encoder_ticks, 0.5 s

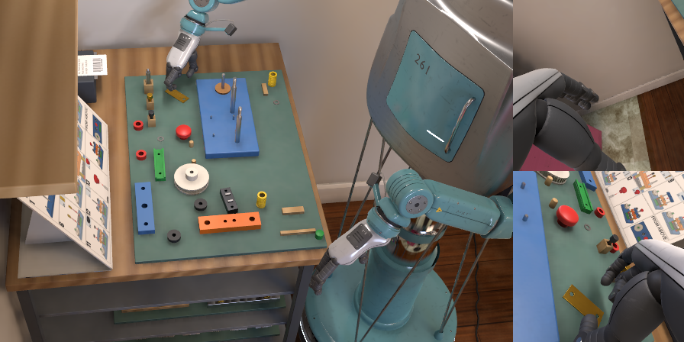R joints -3 50 7 57 94 -51 -72, 345 -573 827, 0 1 -100, 93 36 1, 27, tips 17 18 107, 16 77 109, 6 43 75. L joints 0 6 -25 120 -12 -81 25, 390 124 921, 0 0 -100, -100 0 0, 96, tips 15 12 123, 21 -106 124, 4 -106 125. Torso joints 428. Base. Camera 1028 626 2105, -41 -51 -76, -83 55 8
2013,2617,2128,2696,3115,1467,1229,27,17,18,107,16,77,109,6,43,75,2050,2116,1760,3410,1914,1124,2334,96,15,12,123,21,-106,124,4,-106,125,428,0,0,2048

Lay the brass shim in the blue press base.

2102,2587,2096,2587,3095,1478,1191,21,16,22,106,17,72,106,6,43,74,2050,2116,1761,3409,1915,1124,2334,96,15,12,123,21,-106,124,4,-106,125,428,0,0,2048
